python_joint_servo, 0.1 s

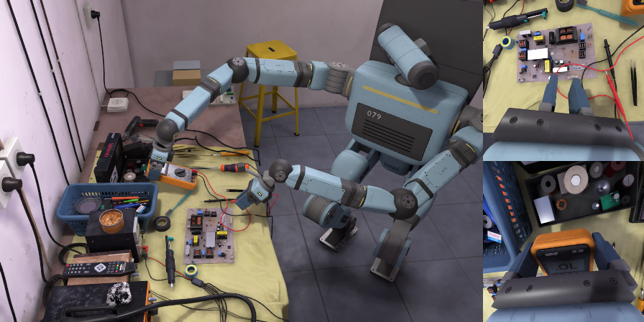R joints 101 47 -117 56 91 -66 -120, 785 -600 107, 25 -24 -94, -76 -65 -4, 88. L joints 69 -12 -64 59 -139 61 -1, 720 -244 112, 51 -48 -71, -83 -49 -27, 22. Torso joints 95. Camera 1472 334 1065, -61 -47 -63, -63 78 2
right.servo_j([1.770, 0.813, -2.048, 0.974, 1.582, -1.157, -2.086])
right.gripper.move(0.088)
left.servo_j([1.212, -0.212, -1.121, 1.027, -2.424, 1.067, -0.016])
left.gripper.move(0.022)
torso.move(0.095)

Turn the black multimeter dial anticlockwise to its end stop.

right.servo_j([1.688, 0.758, -2.002, 0.767, 1.671, -1.183, -2.214])
right.gripper.move(0.078)
left.servo_j([1.185, -0.219, -1.102, 0.937, -2.376, 0.945, 0.094])
torso.move(0.096)
